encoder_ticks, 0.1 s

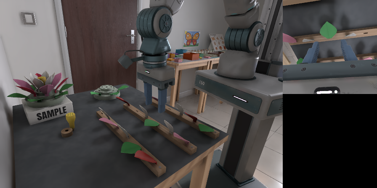R joints -10 33 4 113 -4 39 4, 497 103 873, -8 -3 -100, 23 -97 1, 50. Torso joints 513. Base. Camera 700 496 1080, -35 -86 -37, -93 36 2
1933,2422,2095,3330,2000,2494,2089,50,513,0,0,2048

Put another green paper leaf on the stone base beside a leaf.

1934,2432,2101,3332,1994,2480,2075,50,514,0,0,2048
